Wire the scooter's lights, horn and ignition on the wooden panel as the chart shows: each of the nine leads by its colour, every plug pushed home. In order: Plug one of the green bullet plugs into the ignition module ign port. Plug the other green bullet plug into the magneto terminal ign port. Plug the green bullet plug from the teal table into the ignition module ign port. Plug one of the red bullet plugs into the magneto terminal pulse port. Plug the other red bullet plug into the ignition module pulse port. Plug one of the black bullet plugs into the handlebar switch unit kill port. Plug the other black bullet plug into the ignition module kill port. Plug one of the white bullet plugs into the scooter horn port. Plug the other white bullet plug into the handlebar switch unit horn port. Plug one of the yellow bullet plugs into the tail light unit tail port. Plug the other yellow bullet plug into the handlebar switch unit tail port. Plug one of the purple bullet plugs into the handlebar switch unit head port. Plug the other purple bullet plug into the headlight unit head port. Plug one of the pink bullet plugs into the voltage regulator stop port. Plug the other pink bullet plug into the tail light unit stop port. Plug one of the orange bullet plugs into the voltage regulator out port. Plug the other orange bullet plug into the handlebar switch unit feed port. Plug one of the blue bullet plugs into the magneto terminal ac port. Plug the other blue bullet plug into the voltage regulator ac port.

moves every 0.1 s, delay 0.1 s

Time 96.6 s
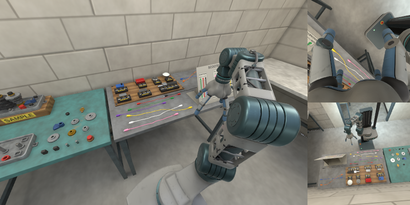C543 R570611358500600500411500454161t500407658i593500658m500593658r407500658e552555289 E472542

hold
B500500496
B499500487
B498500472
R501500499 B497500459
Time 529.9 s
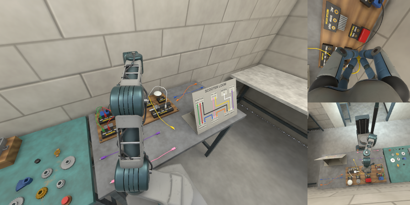C543 R456623411490593536491463592013t500487656i514500655m500519657r481500657e471566315 E472542

R491558508515496480500
R491559499514495478500
R488556494512495479500e471522492
R488547493509496484500
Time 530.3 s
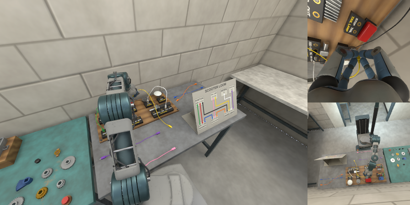C543 R453646415511584554473451583013t500487656i514500655m500519657r481500657e459573313 E472542

R491535493506497491500
R496519495503498496500
hold
R500502499
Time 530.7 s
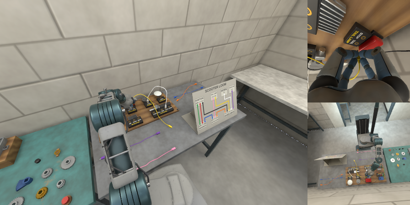C543 R450657413518578560464449578013t500487656i514500655m500519657r481500657e456577312 E472542

hold
hold
hold
R499507499
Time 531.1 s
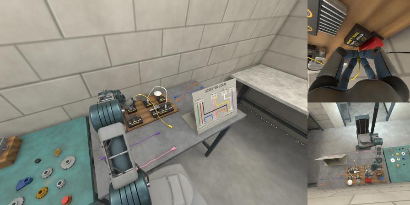C543 R450658413518578560464449578013t500487656i514500655m500519657r481500657e455577312 E472542

R498514498
R498514498
R500510499
R501506501
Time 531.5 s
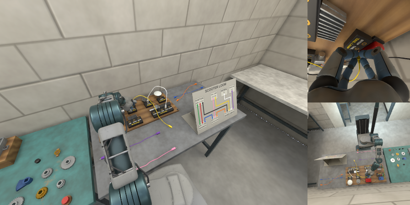C543 R449663413518578560464449578013t500487656i514500655m500519657r481500657e455579313 E472542

R502504503
R501502502
R500502500
R500502499
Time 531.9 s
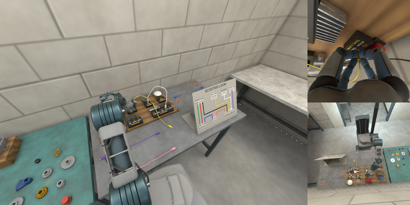C543 R449664413518578560464449578013t500487656i514500655m500519657r481500657e455579314 E472542

hold
hold
hold
Rt500503498i495500498m500490496r510500496
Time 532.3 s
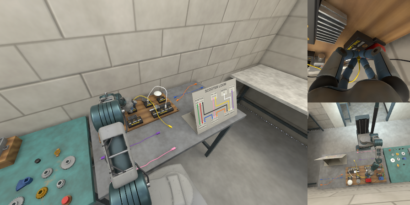C543 R449664413518578560464448578013t500487656i514500655m500519657r481500657e455579314 E472542

Rt500508496i488500494m500483492r517500492
Rt500510494i484500491m500479488r521500488
R500502501t500506496i490500494m500482490r517500491
R500504501t500499500i500500499m500492496r508500497
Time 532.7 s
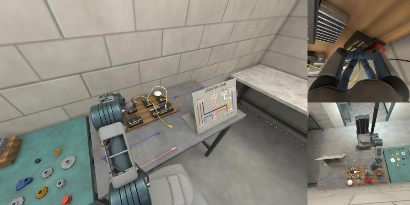C543 R449664413518578560464448578008t500490654i510500654m500517657r483500656e455579314 E472542

R501506500t500496502i505500502m500497499r503500499
R501508500t500496502
R500511500m500495498
R500513500t500505497i492500496m500485493r514500493
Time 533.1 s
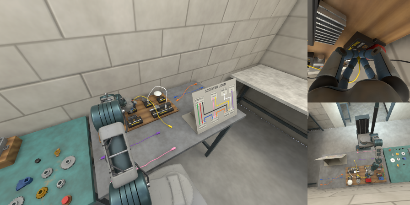C543 R449666413518578560464448578015t500486656i514500655m500520658r482500657e454580315 E472542

R500511500t500512493i482500489m500475486r524500487
R500509500t500514492i477500485m500470482r529500482
Rm500471482
Rr529500482
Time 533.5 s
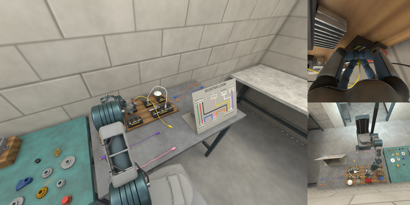C543 R449668414518577561464448577007t500492653i510500653m500517657r483500656e454581316 E472542

Rr528500482
Rt500509495i484500490m500475485r525500485
R499505500t500506497i488500493m500480488r520500489
R499504500t500503499i492500496m500483491r516500492
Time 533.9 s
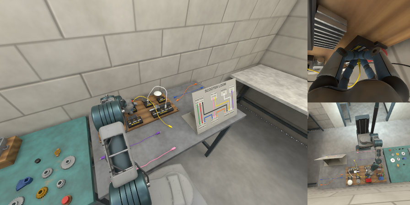C543 R449668414518577561464448577007t500492653i510500653m500518657r483500656e454581316 E472542

Rt500502499i494500497m500486492r514500493
Rt500501500i496500498m500488494r512500494
R500504500t500500501i497500499m500489495r511500495
Rt500499501i498500500m500490496r510500496
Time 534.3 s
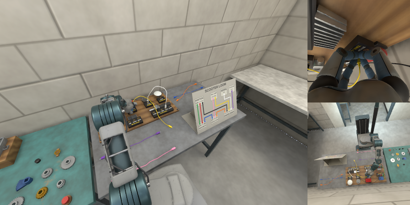C543 R449668414518578560464448578008t500491654i510500653m500518657r482500657e454581316 E472542

Ri499500500r509500496
R500504500t500495502i502500501m500494497r506500497
R500503500t500489503i509500503m500501499r498500499
Rt500484503i514500503m500506499r493500500
